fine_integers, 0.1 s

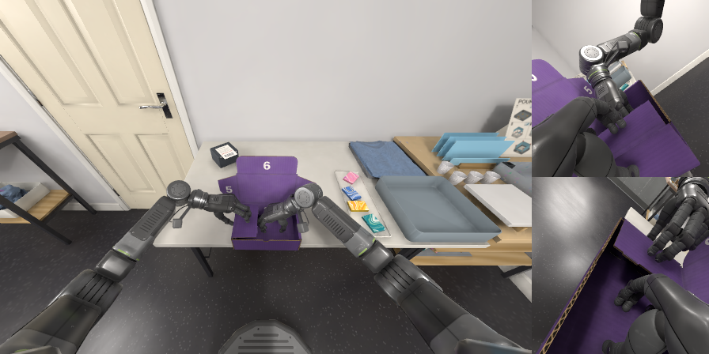R 450 -26 797, 1 0 -100, 10 100 0, 48, tips 15 15 124, 24 79 125, 6 78 125, -10 40 66, -22 39 59. L 449 97 859, -1 -47 -88, 2 88 -47, 53, tips 15 -13 124, 24 -80 125, 6 -80 125, -10 -40 66, -21 -39 60. Base. Head 0 41. Camera 87 1 1409, 73 0 -68, 0 -100 0
45012,-2647,79739,1559,31311,4,4816,1512,1527,12447,2375,7872,12524,641,7813,12525,-981,4024,6611,-2155,3921,5920,44914,9749,85878,-291,-30392,7607,5254,1521,-1276,12445,2383,-8025,12502,609,-8035,12504,-985,-3989,6578,-2122,-3885,5986,0,0,0,8,7208

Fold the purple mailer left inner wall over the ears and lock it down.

44851,-2849,78755,1551,31375,-17,4559,1521,1806,12458,2386,7946,12553,551,7802,12528,-982,4028,6590,-2137,3921,5921,44906,9351,85084,-273,-31035,4125,5310,1502,-1237,12440,2389,-8043,12503,706,-8123,12600,-989,-3993,6590,-2133,-3916,6013,-5,-8,0,6,7207
